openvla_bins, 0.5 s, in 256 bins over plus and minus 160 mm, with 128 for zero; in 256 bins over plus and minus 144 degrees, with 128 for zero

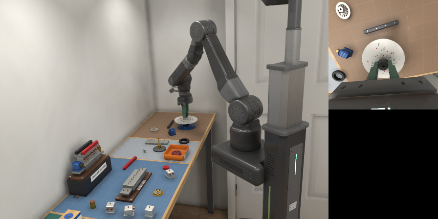R 130 30 1848, 7 95 30, 45 -30 84, 27. Camera 688, -7 -95 -31

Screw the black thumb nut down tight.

128 128 128 128 127 128 97
